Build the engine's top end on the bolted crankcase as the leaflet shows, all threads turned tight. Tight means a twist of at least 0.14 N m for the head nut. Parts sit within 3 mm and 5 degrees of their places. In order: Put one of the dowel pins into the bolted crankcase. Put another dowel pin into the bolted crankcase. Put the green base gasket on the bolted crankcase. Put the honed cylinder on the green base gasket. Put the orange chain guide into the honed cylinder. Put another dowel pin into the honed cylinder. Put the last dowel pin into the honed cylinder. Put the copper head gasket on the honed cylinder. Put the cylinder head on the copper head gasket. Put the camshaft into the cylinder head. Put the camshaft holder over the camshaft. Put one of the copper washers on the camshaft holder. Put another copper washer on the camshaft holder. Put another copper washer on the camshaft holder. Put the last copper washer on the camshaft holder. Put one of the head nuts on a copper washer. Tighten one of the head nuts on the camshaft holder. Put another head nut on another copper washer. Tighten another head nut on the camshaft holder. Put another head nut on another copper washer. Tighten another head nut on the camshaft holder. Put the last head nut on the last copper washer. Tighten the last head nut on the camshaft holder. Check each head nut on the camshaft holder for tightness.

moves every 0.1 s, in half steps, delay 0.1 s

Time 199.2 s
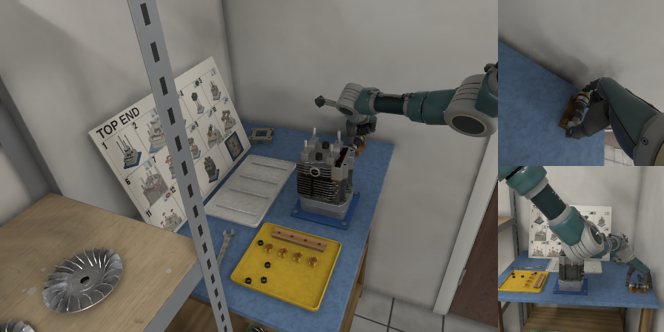C534 R573654497501600500553499585061t515497625i515602625m506544574r490540566l479539559e607585408

Rt500521501i500477502l501500497
R502496497t500522501i500480501m500500497r500500497l501500497
R501492498t501522501i501482501m500500497r500500497l501501498
R501484498m500500497l501501498
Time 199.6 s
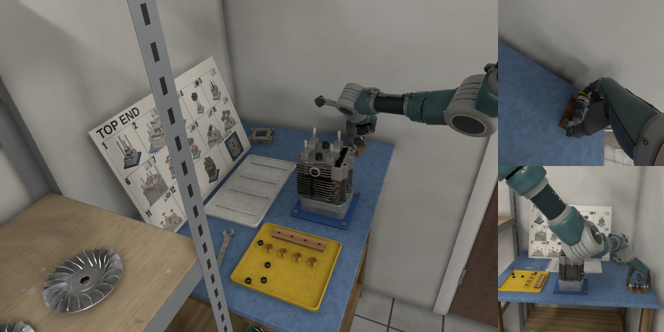C534 R573653497501600500553499585054t515499625i515593627m506544571r490540563l479539557e607585408

R501478498m500500497r500500497l500500498
R502478497502498501500m500500497l500500498
R499472497499484502500t500521501m500500497r500501497l500500498
R501464496499468502500
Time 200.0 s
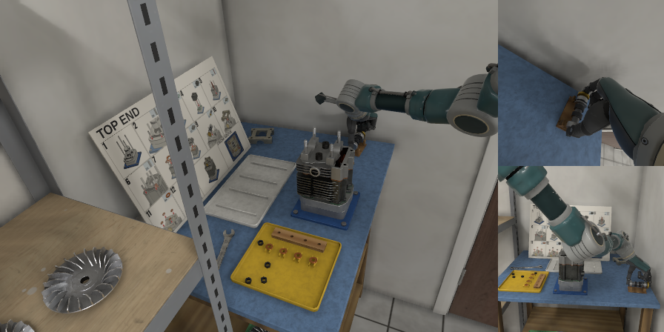C534 R573651497501600501553499585054t516500625i515593627m506544567r490540560l479540554e609585408

R498452492500448500500m500500497r500501498l500501498e572484505
R496444488500432500500e588474508
R492438483500426500500e589462511
R488438478499424502500m500501499r500501499l500501499
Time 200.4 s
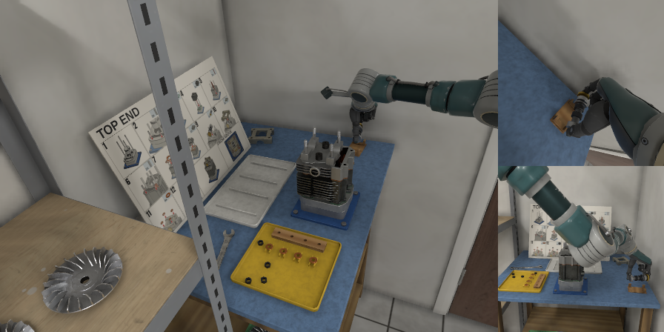C534 R573642496501600501520499598054t515500625i516593627m506544564r490541557l478541552e624582408

R486440474497424501500
R484442470497424501500
R482444469499424502500i500482501r499501499
R482446466499424502500
